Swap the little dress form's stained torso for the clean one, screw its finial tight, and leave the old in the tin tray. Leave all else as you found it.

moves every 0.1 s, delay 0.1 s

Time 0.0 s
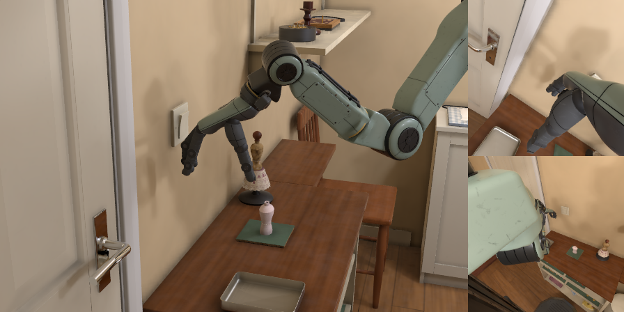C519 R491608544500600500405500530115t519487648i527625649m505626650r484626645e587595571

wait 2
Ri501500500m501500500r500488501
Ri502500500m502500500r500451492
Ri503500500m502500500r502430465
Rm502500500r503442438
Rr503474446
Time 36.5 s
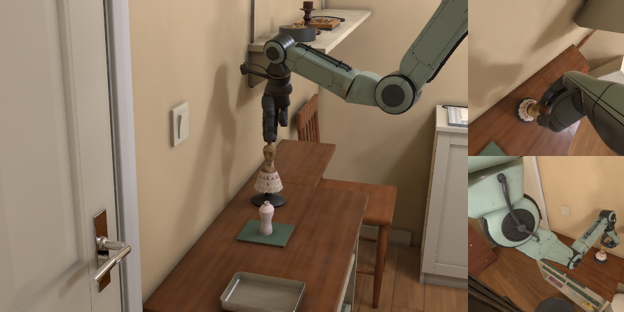C519 R525626672497594466507534594019t520535649i531574650m508574650r487548579e601582622

R499499500500492500500t501516496r500500496
R498499500500477500500r500500496
R498499501500467500500r500500497
R498499500500464500500r500500497
R498499499500463501500r500501497
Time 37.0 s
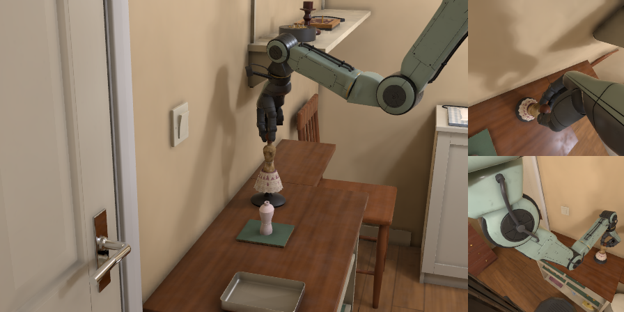C519 R525626672511594467473535590017t520537649i531574650m508574650r487548573e603583622

R498499499500463501500
R498499499500464501500r500501497
R498499499500464501500
R498499499500464500500
R498499498500463500500r500502499
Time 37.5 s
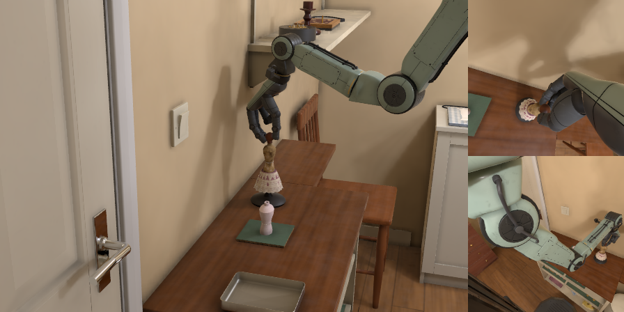C519 R525626671529594481421535551017t520538649i531574650m507574650r487550569e604583624

R499499498500463501500
R499499498499464501500
R499499498499464500500
R500499498500463500500
R500499497500464500500
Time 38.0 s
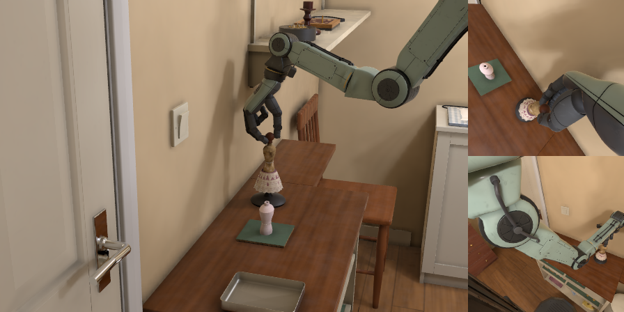C519 R525626671534594505407534487017t520538649i531574650m507574650r487551568e601580628

R500499497499464500500
R500499498499463500500
R501499498500463500500
R501499497500464500500
R501499498500464499500
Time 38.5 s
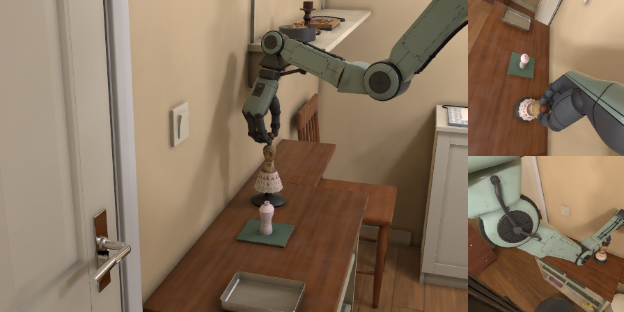C519 R525626671522594526437534430017t520538649i531574650m507574650r487551568e596576632

R502499498499463499500
R502499498499463499500
R502499498500472499500
R501499499500487499500
hold
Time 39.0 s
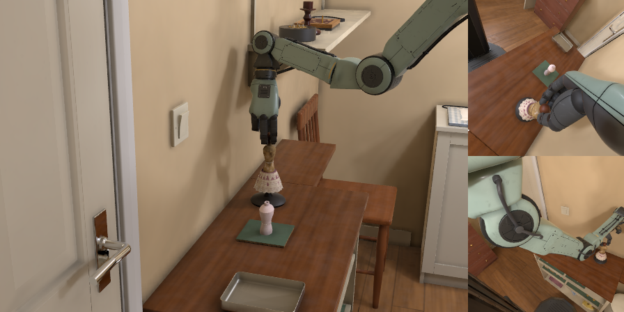C519 R525626671504594534488534407017t520538649i531574650m507574650r487551568e592573633

hold
Rt500511497i498494498m500495498
R500499499500501500500t500504499i499498499m500498499
R500499499500502500500t500499500i500501500m500501500
R500499499500506500500
R499500499500518500500i500501500m500501500
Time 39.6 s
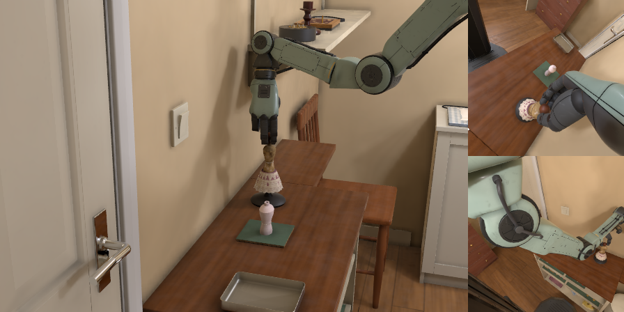C519 R525626671505594534488534407019t520536649i531575650m508575650r487551568e591572634

R498500500500530500500t501500500i500501500m500501500
R499500501500535500500t501498500i500503500m500503500
R499500501500536500500t501494500i500506500m500507500r500499503
R499500501500536501500t500494499r500498507
R499500502500536501500t499496500r500497508
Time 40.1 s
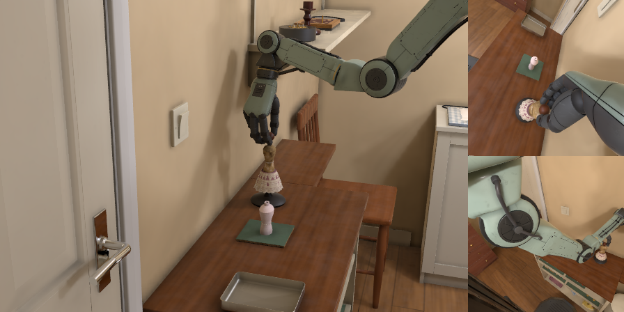C519 R524626671522594527442534426027t520533649i531579650m508579650r487551569e595575633

R499500502500536500500t499499500r500499506
R499500502501536500500m501500500r500499505
R500501502501536500500t500501500r500500503
R500500502500536500500
R500500502500536500500r500500501
